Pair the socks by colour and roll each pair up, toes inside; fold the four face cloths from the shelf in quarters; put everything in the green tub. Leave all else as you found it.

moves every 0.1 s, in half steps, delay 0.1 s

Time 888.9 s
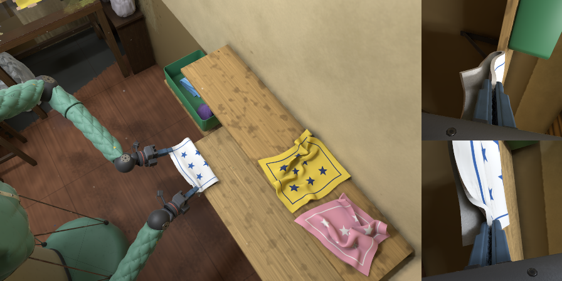C564 R478821347565531569521405523003e373826206 L448822393587531539528405513003e307778451

Le544450520
Le544450517
Le546448516
Le546450513
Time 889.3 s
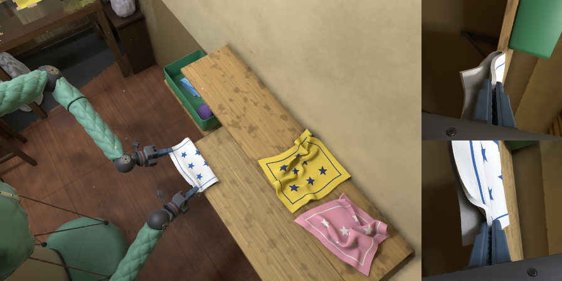C564 R478821347565531569521405523003e373825206 L448821393587531539528405513003e315767456

Le547450512
Le548448509
Le549446508
Le549446505
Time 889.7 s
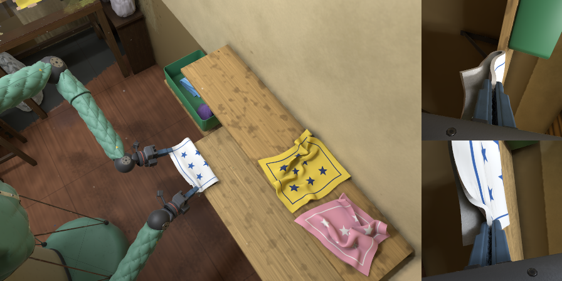C564 R478821347565531569521405523003e373826206 L448822393587531539528405513003e324756459

Le549448502
Le547452499
hold
hold
